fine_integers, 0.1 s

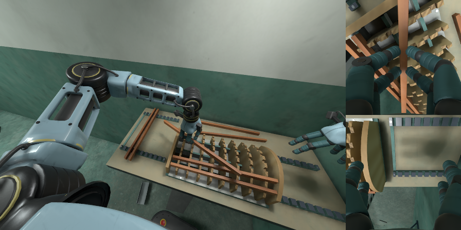R 532 -361 226, 0 0 -100, 14 -99 0, 112, tips 19 -66 131, 19 66 131, -19 66 131, -19 -66 131. L 443 85 164, 2 -9 -100, 93 -35 5, 5, tips 19 11 130, 19 -11 130, -19 -10 130, -19 11 130. Base. Camera 129 33 619, 65 29 -70, 41 -91 0
53182,-36091,22635,-31336,-2230,65,11170,1857,-6593,13092,1857,6563,13107,-1857,6599,13095,-1857,-6615,13125,44346,8457,16364,25166,17355,-486,524,1879,1067,12982,1857,-1077,13042,-1857,-1033,13018,-1857,1131,13008,0,0,0

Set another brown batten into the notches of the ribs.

53191,-36079,22672,-31328,-2230,59,11170,1857,-6612,13092,1857,6597,13094,-1857,6574,13084,-1857,-6575,13059,42949,2955,17016,23003,19908,-785,0,1877,-1030,11878,1857,2132,10889,-1857,2167,10949,-1857,-1961,11043,-24,3,-2
